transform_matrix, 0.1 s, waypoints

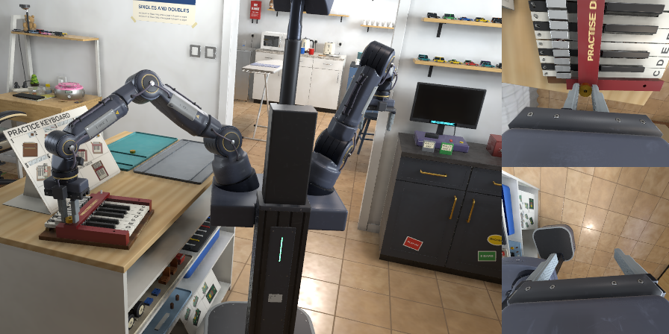R 285 -425 1109, 0 0 -100, 0 -100 0, 110. L -269 634 928, 0 -2 -100, -21 -98 2, 23. Base. Camera -1402 216 1544, 93 -8 -35, -5 -100 8
right matrix: 1.000 0.000 -0.001 0.285 0.000 -1.000 0.000 -0.425 -0.001 0.000 -1.000 1.109; gripper: 0.110
left matrix: 0.978 -0.208 -0.001 -0.269 -0.208 -0.978 -0.023 0.634 0.004 0.023 -1.000 0.928; gripper: 0.023
base: 0.000 0.000 0.000

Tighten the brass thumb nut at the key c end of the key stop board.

right matrix: 1.000 0.000 -0.001 0.285 0.000 -1.000 0.001 -0.425 -0.001 -0.001 -1.000 1.109
left matrix: 0.981 -0.195 -0.007 -0.269 -0.195 -0.981 -0.022 0.634 -0.003 0.022 -1.000 0.929; gripper: 0.033
base: -0.001 0.000 0.000
